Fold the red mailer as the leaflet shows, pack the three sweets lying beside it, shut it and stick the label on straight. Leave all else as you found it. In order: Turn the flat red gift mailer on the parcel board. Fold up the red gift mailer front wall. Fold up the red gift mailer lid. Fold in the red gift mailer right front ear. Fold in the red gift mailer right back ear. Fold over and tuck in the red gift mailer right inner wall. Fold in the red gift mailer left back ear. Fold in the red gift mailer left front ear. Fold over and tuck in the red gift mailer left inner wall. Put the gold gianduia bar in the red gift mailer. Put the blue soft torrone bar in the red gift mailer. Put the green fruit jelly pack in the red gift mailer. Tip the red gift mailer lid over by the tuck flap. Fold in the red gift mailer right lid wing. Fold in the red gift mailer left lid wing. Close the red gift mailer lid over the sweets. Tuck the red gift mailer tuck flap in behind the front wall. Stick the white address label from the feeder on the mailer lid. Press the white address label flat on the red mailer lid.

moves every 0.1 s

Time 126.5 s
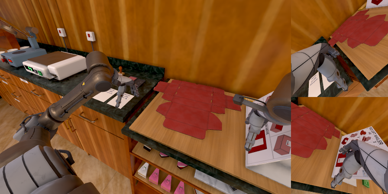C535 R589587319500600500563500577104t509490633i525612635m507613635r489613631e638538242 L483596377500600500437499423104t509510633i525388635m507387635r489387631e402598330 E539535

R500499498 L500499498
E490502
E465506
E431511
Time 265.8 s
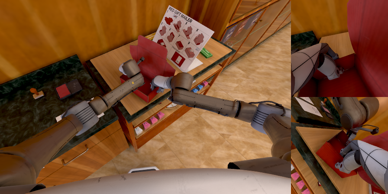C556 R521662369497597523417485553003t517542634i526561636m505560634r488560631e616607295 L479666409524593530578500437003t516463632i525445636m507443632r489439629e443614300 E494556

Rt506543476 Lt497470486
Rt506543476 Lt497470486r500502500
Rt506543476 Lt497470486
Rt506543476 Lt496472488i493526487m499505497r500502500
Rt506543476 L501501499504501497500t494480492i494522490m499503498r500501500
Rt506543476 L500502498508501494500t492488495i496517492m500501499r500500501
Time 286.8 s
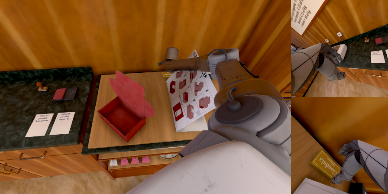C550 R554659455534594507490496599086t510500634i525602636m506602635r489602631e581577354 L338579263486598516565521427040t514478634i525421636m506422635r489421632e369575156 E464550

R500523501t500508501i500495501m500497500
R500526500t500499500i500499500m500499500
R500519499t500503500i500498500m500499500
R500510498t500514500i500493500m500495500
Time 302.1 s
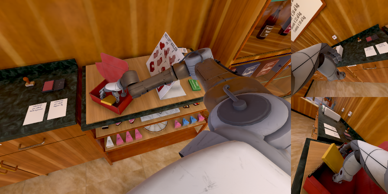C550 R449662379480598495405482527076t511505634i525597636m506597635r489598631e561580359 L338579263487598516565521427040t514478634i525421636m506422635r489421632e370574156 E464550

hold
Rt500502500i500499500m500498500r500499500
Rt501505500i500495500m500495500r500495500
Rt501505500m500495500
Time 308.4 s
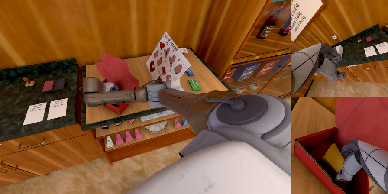C550 R448667389512599496531500595060t512510634i525585635m506587635r489584631e521606342 L338579263487598516565521427040t514478634i525421636m506422635r489421632e370574156 E464550

R500507500501500502500t498515499
R500508500501500503500t498515499
R500508500501500504500t498515499i500492499
R500506500501500504500t498515498r500498500
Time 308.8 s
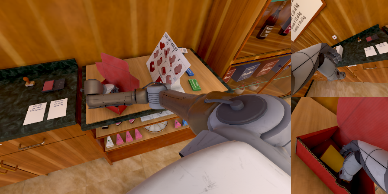C550 R448670389509600497530500595060t512510634i525586636m506587635r489586631e521608341 L338579263487598516565521427040t514478634i525421636m506422635r489421632e370574156 E464550

R501503500501500503500t498515498
R502501500501500502500t498515498i499493499
Rt498515499
Rt498515499
Rt498515499
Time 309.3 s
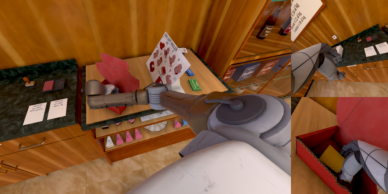C550 R447671389506600498530500595060t512510634i525585635m506586635r489586631e522608340 L338579263487598516565521427040t514478634i525421636m506422635r489421632e370574156 E464550

R501500499t499508500i500497500m500498500r500499500
Rt500501500i501500500m500499500r500500501
Rt500499500i500501500m500501500r500501500
hold
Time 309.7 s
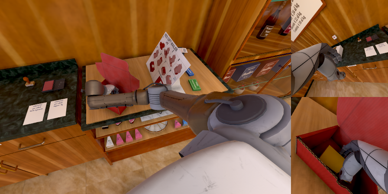C550 R447671389506600498530500595063t512508634i526586636m506587635r489587632e522608340 L338579263487598516565521427040t514478634i525421636m506422635r489421632e370574156 E464550

Ri499501500m500501500r500501499
Rt500499500i500502500m500502500r500502500
Rt499496500i500506500m500505500r500505500
Rt499493500i500511500m500509500r500510500
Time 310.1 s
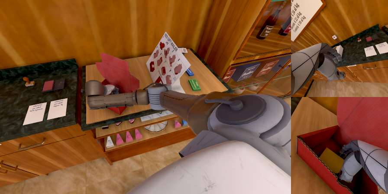C550 R447671389506600498530500595067t511506634i525589636m506590635r489590631e522609340 L338579263487598516565521427040t514478634i525421636m506422635r489421632e370574156 E464550

Rt499496500i500508500
Rt500501500
hold
Rr499500500
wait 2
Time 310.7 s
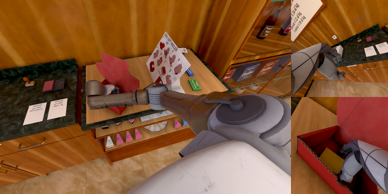C550 R447671389506600498530500595077t511504634i525597636m506597635r488598631e522608340 L338579263487598516565521427040t514478634i525421636m506422635r489421632e370574156 E464550

hold
hold
R502494500
R502487500
R501477499
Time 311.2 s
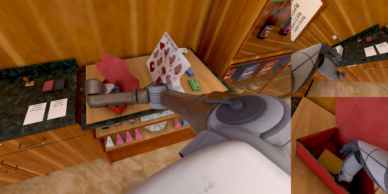C550 R447668389506600498530500595077t511504634i525597636m506597635r488598631e522608341 L338579263487598516565521427040t514478634i525421636m506422635r489421632e370574156 E464550

R500466497e501489509
R499457496e500485511
R498451495e498484511
R498460495e496487508
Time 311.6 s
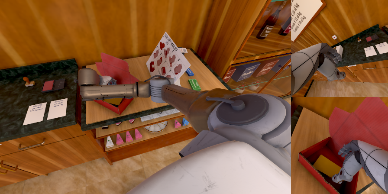C550 R446650387506600499530500595077t511504634i525597636m506597635r488598631e523603345 L338579263487598516565521427040t514478634i525421636m506422635r489421632e370574156 E464550

R500480497
hold
hold
hold
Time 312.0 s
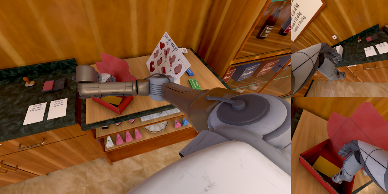C550 R446647387506600498530500595077t511504634i525597636m506597635r488598631e523601346 L338579263487598516565521427040t514478634i525421636m506422635r489421632e370574156 E464550

hold
hold
R502499500
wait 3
R511476497501494500500
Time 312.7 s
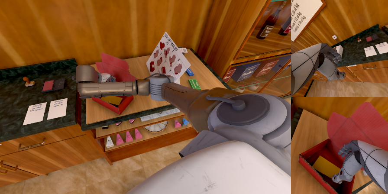C550 R447646387506600498529500596077t511504634i525597636m506597635r488598631e523601346 L338579263487598516565521427040t514478634i525421636m506422635r489421632e370574156 E464550

R520453494503488501500
R524444493504486501500e533482518
R525444493503486500500e530478518
R524443493503486500500e528477516
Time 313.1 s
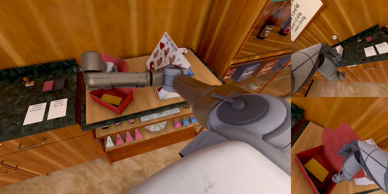C550 R456623385505600505509494599077t511504634i525597636m506597635r488598631e536595353 L338579263486598516565521427040t514478634i525421636m506422635r489421632e369574156 E464550

R523444493503486500500e527477514
R525446495503486500500e530473514
R530449497503486501500e536468514
R537456501503486501500e546471509
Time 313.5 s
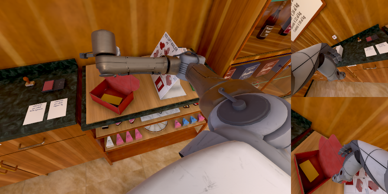C550 R465603383502599511491490599077t511504634i525597636m506597635r488598631e551584359 L338579263487598516565521427040t514478634i525421636m506422635r489421632e370574156 E464550

R545463506503486501500e556476502
R552474511502486502500e567478494
R556484515502487502500e575479486
R557489517502487502500e576476478
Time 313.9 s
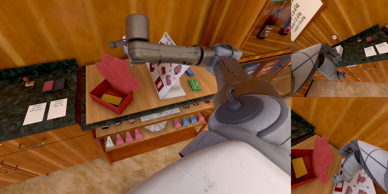C550 R488591389497599515469485594077t511504634i525597636m506597635r488598631e579574356 L338579263487598516565521427040t514478634i525421636m506422635r489421632e369574156 E464550

R557490517502487502500
R557487515503488502500
R556483513503489502500
R549480509502492502500
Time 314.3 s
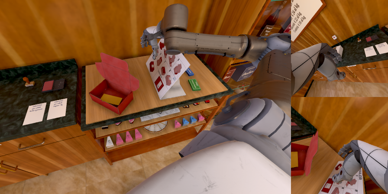C550 R511585395491598518453480586077t511504634i525597636m506597635r488598631e610558341 L338579263487598516565521427040t514478634i525421636m506422635r489421632e369574156 E464550

R543479506501494501500
R532483503501496501500e524469473
R516491501500498500500e510491488
hold
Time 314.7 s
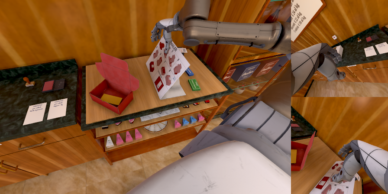C550 R521580397489598518449479584077t511504634i525597636m506597635r488598631e621544330 L337579263486598516565521427040t514478634i525421636m506422635r489421632e369574157 E464550

R501500500500500500500
hold
R501499498
hold
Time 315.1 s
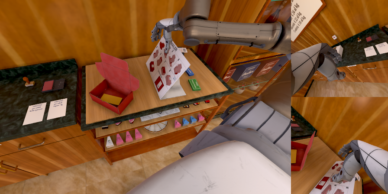C550 R522580397489598518449479584077t511504634i525597636m506597635r488598631e622544330 L338579263486598516565521427040t514478634i525421636m506422635r489421632e369574156 E464550

hold
hold
hold
B504495498
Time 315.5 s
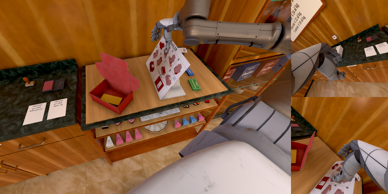C550 R521580397489598518449479584077t511504634i525597636m506597635r488598631e622544330 L338579263486598516565521427040t514478634i525421636m506422635r489421632e369574156 E464550

B511487493
B519476488
B526467484
B532459481
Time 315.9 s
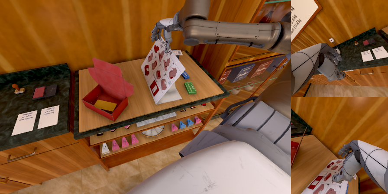C550 R522579398489598518449479583077t511504634i525597636m506597635r488598631e621544330 L338579264487598517565521427040t514478634i525421636m506422635r489421632e369574155 E464550

B536454477
B538450475
B538450475
B537452477
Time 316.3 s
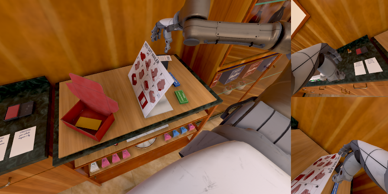C550 R522580397489598518449479584077t511504634i525597636m506597635r488598631e620544327 L338579263486598516565521427040t514478634i525421636m506422635r489421632e369574151 E464550

B534456478
B530462481
B524470485
B516479490
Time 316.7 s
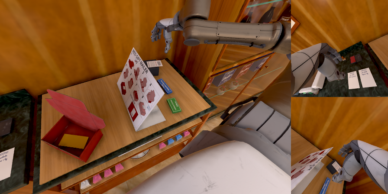C550 R521580396489598517449479584077t511504634i525597636m506597635r488598631e621544328 L338578262486598516565521427040t514478634i525421636m506422635r489421632e368574154 E464550

B508490495
L499499493
hold
hold
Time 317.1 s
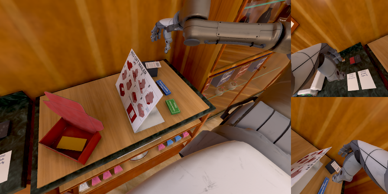C550 R521579397489598518449479583077t511504634i525597636m506597635r488598631e622544331 L338579262486598516565521427040t514478634i525421636m506422635r489421632e369574156 E464550

hold
hold
hold
hold
